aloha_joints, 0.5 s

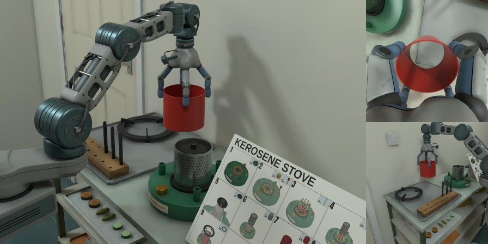R joints 31 -29 39 50 -8 90 -39, 683 -91 225, 0 0 -100, 71 70 0, 137, tips 0 -78 158, 78 0 158, 0 79 158, -79 0 158. Torso joints 577. Camera -439 -1031 752, 70 59 -40, 65 -76 2
[0.534, -0.498, 0.686, 0.880, -0.135, 1.574, -0.675, 0.86, 0.000, -0.078, 0.158, 0.078, 0.000, 0.158, 0.000, 0.079, 0.158, -0.079, 0.000, 0.158, 0.577]

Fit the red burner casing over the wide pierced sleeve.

[0.660, -0.499, 0.412, 1.125, -0.010, 1.606, -0.924, 0.77, 0.000, -0.066, 0.159, 0.057, 0.000, 0.160, 0.000, 0.059, 0.160, -0.059, 0.000, 0.160, 0.577]
